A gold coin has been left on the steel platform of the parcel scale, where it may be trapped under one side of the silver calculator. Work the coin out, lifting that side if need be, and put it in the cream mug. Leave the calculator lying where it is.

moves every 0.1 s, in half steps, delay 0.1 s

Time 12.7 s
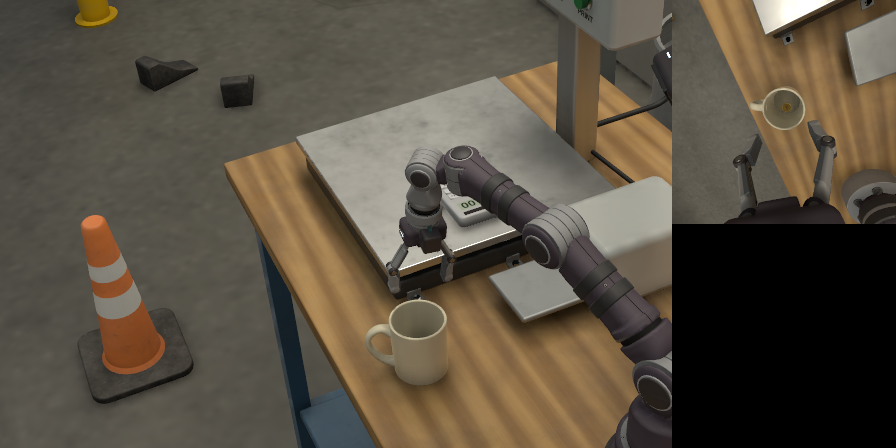C539 R502735511491599509596506526059e539692474

hold
hold
hold
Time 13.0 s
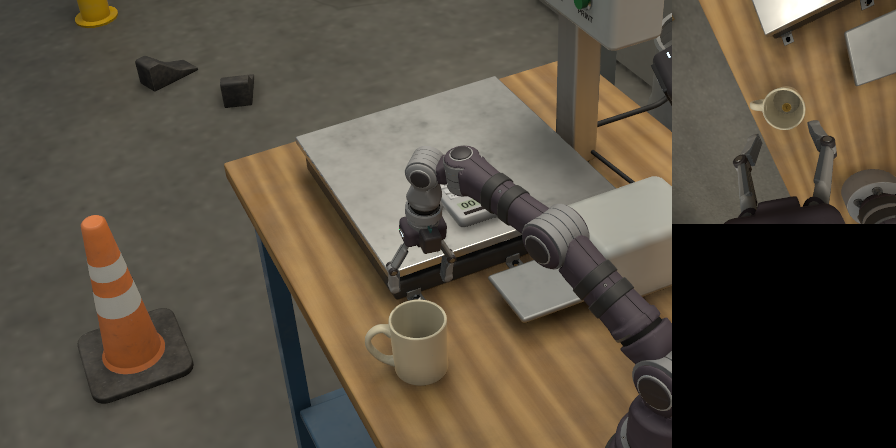C539 R502736511491599509596506526059e539692474

done
